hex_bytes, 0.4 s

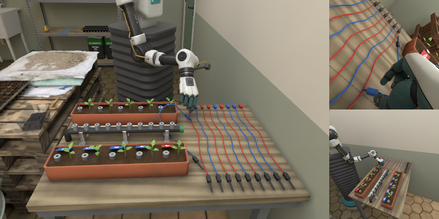R 117 519 834, -8 99 -6, 19 -4 -98, 9, tips 15 30 125, 15 65 126, 6 43 75, -10 40 66, -22 39 60. Base. Camera 586, 1 53 85, 100 -1 0

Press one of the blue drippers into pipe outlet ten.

7FB7F688180081C7E4E78800800800800800800800800800800800800800800800800800800
